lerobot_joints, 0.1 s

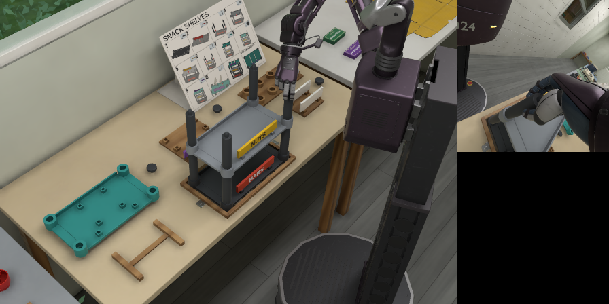R joints -40 138 48 135 -39 33 137, 307 -40 288, 0 0 -100, -14 99 0, 20, tips 12 22 104, 20 54 105, 4 55 105, -8 36 47, -19 35 43. Torso joints 686. Base. Camera 29 1295 1405, 23 -66 -71, -94 -34 1
{"j1.pos": -39.8, "j2.pos": 137.7, "j3.pos": 47.5, "j4.pos": 135.2, "j5.pos": -38.9, "j6.pos": 32.8, "j7.pos": 137.0, "grip.pos": 25, "thumb_x.pos": 11.8, "thumb_y.pos": 22.2, "thumb_z.pos": 104.0, "index_x.pos": 20.4, "index_y.pos": 54.3, "index_z.pos": 105.3, "middle_x.pos": 4.3, "middle_y.pos": 55.1, "middle_z.pos": 105.3, "ring_x.pos": -8.5, "ring_y.pos": 36.2, "ring_z.pos": 47.1, "little_x.pos": -18.5, "little_y.pos": 35.4, "little_z.pos": 42.8, "t1.pos": 685.9, "forward.pos": 0.0, "left.pos": 0.0, "turn_left.pos": 0.0}

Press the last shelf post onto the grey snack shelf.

{"j1.pos": -40.0, "j2.pos": 137.8, "j3.pos": 47.0, "j4.pos": 135.6, "j5.pos": -39.4, "j6.pos": 32.1, "j7.pos": 136.9, "grip.pos": 6, "thumb_x.pos": 14.8, "thumb_y.pos": 44.2, "thumb_z.pos": 97.0, "index_x.pos": 18.4, "index_y.pos": 43.3, "index_z.pos": 101.3, "middle_x.pos": 4.3, "middle_y.pos": 43.1, "middle_z.pos": 100.3, "ring_x.pos": -8.5, "ring_y.pos": 36.4, "ring_z.pos": 47.1, "little_x.pos": -18.2, "little_y.pos": 35.5, "little_z.pos": 42.8, "t1.pos": 686.1, "forward.pos": 0.0, "left.pos": 0.0, "turn_left.pos": 0.0}
